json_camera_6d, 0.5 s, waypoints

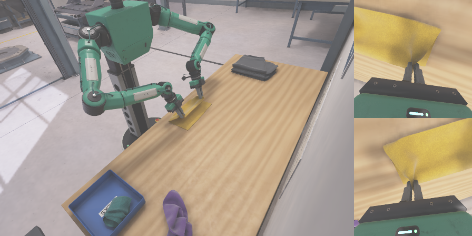R 31 -17 1174, 49 71 51, 60 -70 40, 7. L 161 -145 1298, 29 90 32, 63 -43 64, 7. Base. Camera 1646, -10 -74 -67
{"right": {"position": [0.031, -0.017, 1.174], "rotation": [-0.638, -0.107, 0.763, 0.597, -0.695, 0.401], "gripper": 0.007}, "left": {"position": [0.161, -0.145, 1.298], "rotation": [-0.718, -0.019, 0.695, 0.634, -0.429, 0.643], "gripper": 0.007}, "base": [0.000, 0.000, 0.000]}

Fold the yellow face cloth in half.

{"right": {"position": [0.060, 0.018, 1.181], "rotation": [-0.724, -0.242, 0.646, 0.593, -0.696, 0.404], "gripper": 0.008}, "left": {"position": [0.188, -0.111, 1.307], "rotation": [-0.764, -0.198, 0.614, 0.631, -0.428, 0.647], "gripper": 0.007}, "base": [0.000, 0.000, 0.000]}
